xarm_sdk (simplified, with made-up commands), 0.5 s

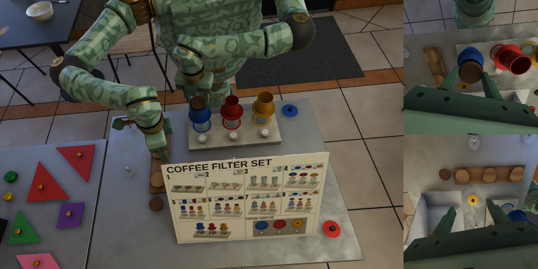R 487 -262 201, 0 0 -100, -100 -1 0, 72. L 333 -121 181, -1 0 -100, 49 87 0, 53. Base. Camera 867 -176 838, -52 5 -85, 24 97 -9
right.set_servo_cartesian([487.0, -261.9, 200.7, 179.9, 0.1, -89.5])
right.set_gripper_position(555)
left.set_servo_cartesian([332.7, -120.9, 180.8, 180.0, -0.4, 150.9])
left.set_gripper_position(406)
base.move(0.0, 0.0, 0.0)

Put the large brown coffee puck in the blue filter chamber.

right.set_servo_cartesian([487.0, -262.0, 200.6, 179.9, 0.2, -89.3])
left.set_servo_cartesian([331.9, -121.0, 173.6, 180.0, -0.4, 150.9])
left.set_gripper_position(359)
